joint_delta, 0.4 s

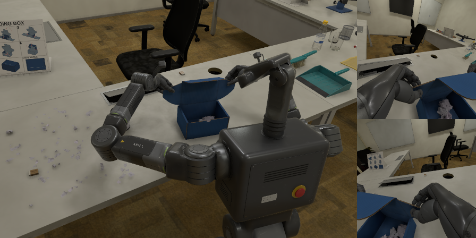R joints 59 23 -10 93 58 -83 42, 625 -143 201, 1 74 -67, 100 0 0, 10, tips 15 33 124, 21 57 125, 4 59 125, -12 60 122, -28 61 109. L joints 83 50 -61 92 87 -48 53, 624 142 200, 0 -74 -67, -100 0 0, 10, tips 15 -34 125, 21 -59 126, 4 -60 126, -12 -59 122, -28 -61 109. Torso joints 179. Base. Camera -522 505 963, 74 -27 -61, -29 -95 6

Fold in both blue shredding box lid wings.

R488502501527479500535490t500506500i500493500m500494500r500492500l500492500 L501512492532451508570490t500492500i500508500m500509500r500508500l501508500 B500500500
